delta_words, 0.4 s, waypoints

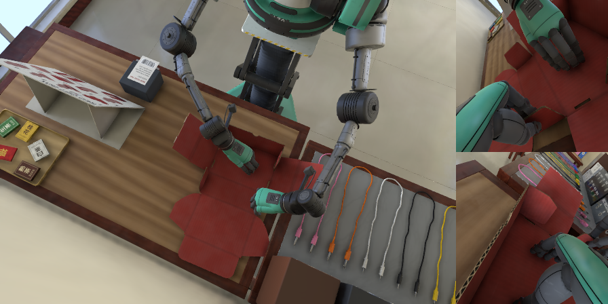R 78 958 316, 0 100 0, 89 0 -45, 82, tips 15 -1 125, 21 96 127, 4 96 124, -12 98 121, -27 97 106. L 146 924 149, -3 100 -9, 94 0 -34, 0, tips 15 -39 124, 22 -51 126, 4 -52 124, -12 -53 122, -27 -49 109. Base. Camera 975, 3 94 34, 100 -3 0

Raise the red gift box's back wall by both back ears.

R left 2 down 15 away 1 tipaway 1 close 17t501517501i500498500m500496501r500500500l500502500 L right 9 up 12 away 21 tipnear 8 tipleft 3t504469485i497517492m501506498r500506498l500500500 B500500500
